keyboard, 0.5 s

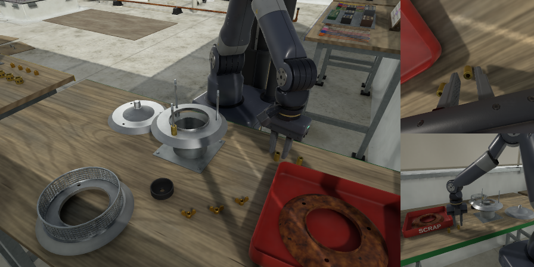R 216 472 554, 0 100 0, -77 0 64, 26. Base. Camera 507, 0 60 80, 100 0 0

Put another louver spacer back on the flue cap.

> f10
